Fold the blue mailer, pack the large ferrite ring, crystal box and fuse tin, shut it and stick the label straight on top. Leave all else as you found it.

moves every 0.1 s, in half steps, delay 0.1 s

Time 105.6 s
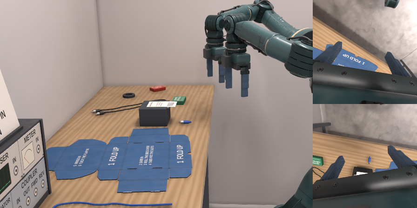C516 R552609702501600500528500404110e606549753 L560601620499600500528500404110e595563556

hold
B503502497
B512507489
B524514479
B535520469
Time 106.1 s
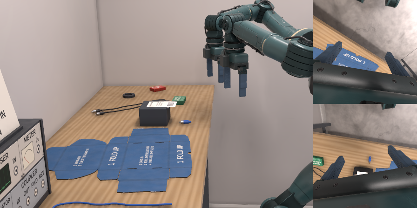C516 R550609701500600500524500403110e605549751 L555601620499600500525500403110e589563554

B544525462
B550528456
B553529454
B552528454
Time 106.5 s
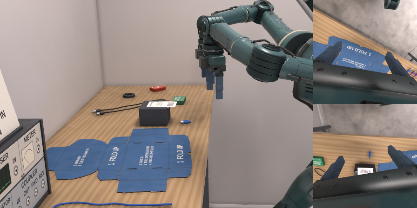C516 R541609698500600500512500401110e603549741 L536601616499600500512500401110e561563547

B549526457
B543523462
B534519470
B523514479
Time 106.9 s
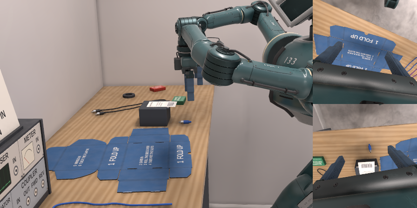C516 R533609697501600500500500400110e599549732 L518601616500600500500500400110e535563545

B512507489
hold
hold
hold
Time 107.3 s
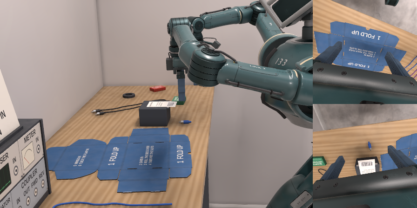C516 R532609697500600500498500400110e599549730 L516601617499600500498500400110e531563545

hold
hold
hold
L480516489e503492490
L456532476500500500496e501496482
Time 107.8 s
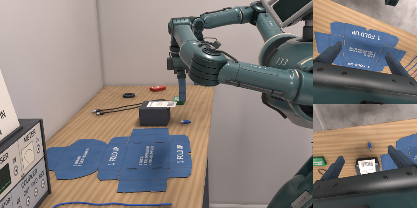C516 R532609697500600500498500400110e599549730 L515602617499600500498500400110e531562544

L436544465e497514478
L427554458
L419560453498500500500
L415562454498500500495
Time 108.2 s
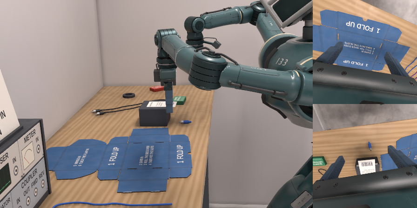C516 R532609697500600500498500400110e599549730 L501612608500600500498500400106e530568539

L417560455
L423556456
L434546463
L450536473498500500500
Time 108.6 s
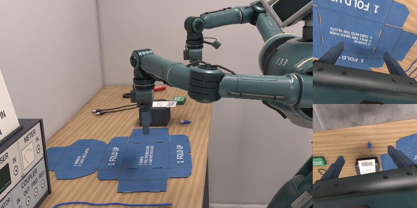C516 R532609697500600500498500400110e599549730 L483625598500600499498499400101e529575540

L472520486
L491506495
hold
hold
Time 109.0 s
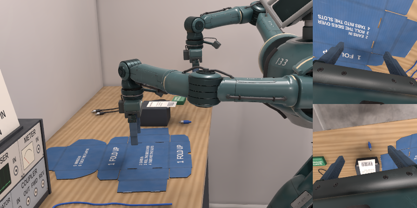C516 R532609697500600500498500400110e599549730 L478629595500600498498498400101e529576541

hold
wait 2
R496502501500500502500
R490504501501500506500
R484506502503498510500
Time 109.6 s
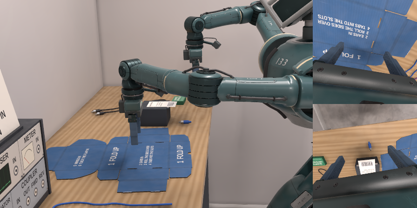C516 R531609697499600500498500400110e599550731 L478629595500600498498498400101e529576541

R478508503504498516500
R472508504505498520500
R466508505505496523500e509506505
R460506502506494529500e509506505
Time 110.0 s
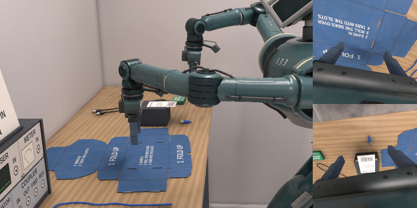C516 R526611698487599503499503400110e600551731 L478629595500600498498498400101e529576541

R455502498505492534500e511512507
R451498495503488536500e509516507
R446492490504484540500e509520509
R443484482504482544500e509520509
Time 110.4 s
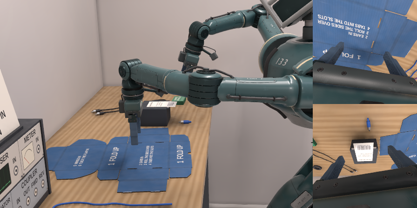C516 R516611697461592504506507400110e602554733 L478629595500600498498498400101e529576541

R444476476503478548500e511522508
R445464467503474550500e514526512
R450454459501470552500e514530512
R454444450502464556500e514536512
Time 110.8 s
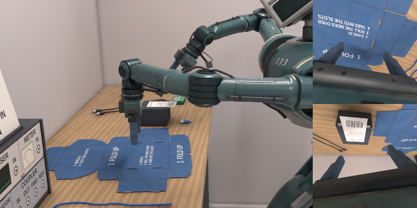C516 R503605691431572497520515403110e604559735 L478629595500600498498498400101e529576541

R465434442504460558500e514542512
R477424435507458560500e512548514
R490418429507454564500e508552511
R505414422511450565500e505552509
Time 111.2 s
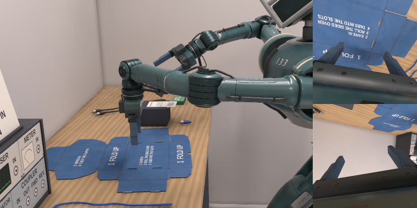C516 R496590677411536473539531413110e606569737 L478629595500600498498498400101e529576541

R522414416516450566500e497560508
R538420410520450570500
R555430405524448571500
R569444405528446571500
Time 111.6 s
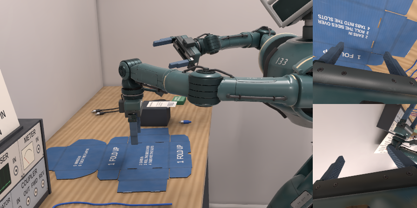C516 R503572658419496441544564437110e604581738 L478629595500600498498498400101e529576541

R581460404533446572500
R591480402535448574500
R600504405539448573500
R600526411542448571500
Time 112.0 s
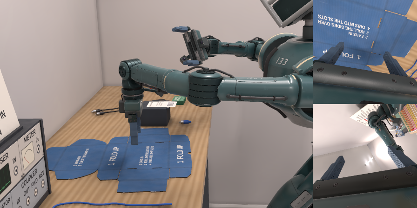C516 R522564637458480411517594471110e595592737 L478629595500600498498498400101e529576541

R598546421544448570500
R591564432546450570500
R579578446550452568500
R563588461552454567500
